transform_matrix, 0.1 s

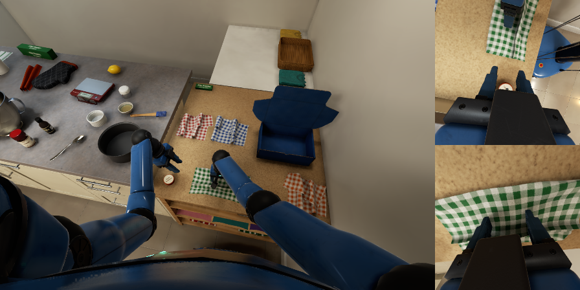R 504 42 22, 0 0 -100, -5 -100 0, 70. L 492 244 154, 0 -47 -88, -100 1 0, 40. Base. Head 7 56. Camera 101 9 948, 55 7 -83, 12 -99 0
right matrix: 0.999 -0.047 0.001 0.504 -0.047 -0.999 0.003 0.042 0.000 -0.003 -1.000 0.022; gripper: 0.070
left matrix: -0.005 -1.000 -0.003 0.492 -0.884 0.006 -0.468 0.244 0.468 0.001 -0.884 0.154; gripper: 0.040
base: 0.000 0.000 0.000
head: 0.120 0.979

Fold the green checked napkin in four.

right matrix: 0.999 -0.047 0.001 0.504 -0.047 -0.999 0.004 0.042 0.001 -0.004 -1.000 0.020
left matrix: -0.005 -1.000 -0.004 0.492 -0.884 0.006 -0.468 0.244 0.468 0.001 -0.884 0.154
